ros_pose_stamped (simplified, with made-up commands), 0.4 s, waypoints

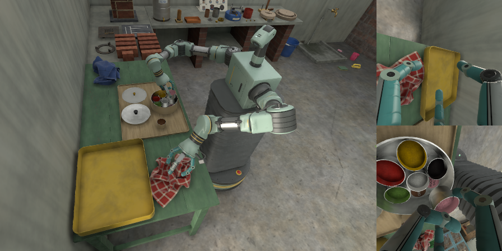R 460 -214 127, -39 21 -90, -78 44 44, 55, tips 0 29 102, 34 19 147, -35 19 146. L 583 420 256, 64 34 -69, 48 53 70, 80, tips 0 48 147, 42 -24 147, -42 -24 147. Base. Camera 717 820 1038, -25 -60 -76, -95 28 9
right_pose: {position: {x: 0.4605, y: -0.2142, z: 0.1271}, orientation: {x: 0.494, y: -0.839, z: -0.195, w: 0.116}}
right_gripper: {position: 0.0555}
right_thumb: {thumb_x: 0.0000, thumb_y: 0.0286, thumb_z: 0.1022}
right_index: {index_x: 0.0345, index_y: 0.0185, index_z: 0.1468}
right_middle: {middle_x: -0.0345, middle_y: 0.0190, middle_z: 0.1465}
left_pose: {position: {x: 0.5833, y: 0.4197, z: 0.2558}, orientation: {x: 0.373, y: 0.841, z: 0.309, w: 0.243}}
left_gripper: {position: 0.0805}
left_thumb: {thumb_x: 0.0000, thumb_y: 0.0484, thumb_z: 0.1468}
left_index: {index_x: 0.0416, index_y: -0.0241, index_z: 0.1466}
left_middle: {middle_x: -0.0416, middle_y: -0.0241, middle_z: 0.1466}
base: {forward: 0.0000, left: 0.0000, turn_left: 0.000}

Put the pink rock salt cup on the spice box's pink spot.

right_pose: {position: {x: 0.4541, y: -0.2011, z: 0.1242}, orientation: {x: 0.483, y: -0.846, z: -0.196, w: 0.114}}
right_gripper: {position: 0.0406}
right_thumb: {thumb_x: 0.0000, thumb_y: 0.0284, thumb_z: 0.1017}
right_index: {index_x: 0.0281, index_y: 0.0175, index_z: 0.1459}
right_middle: {middle_x: -0.0291, middle_y: 0.0178, middle_z: 0.1455}
left_pose: {position: {x: 0.5837, y: 0.4199, z: 0.2561}, orientation: {x: 0.373, y: 0.840, z: 0.309, w: 0.243}}
left_gripper: {position: 0.0809}
left_thumb: {thumb_x: 0.0000, thumb_y: 0.0485, thumb_z: 0.1469}
left_index: {index_x: 0.0419, index_y: -0.0244, index_z: 0.1466}
left_middle: {middle_x: -0.0419, middle_y: -0.0244, middle_z: 0.1466}
base: {forward: 0.0000, left: 0.0001, turn_left: 0.000}
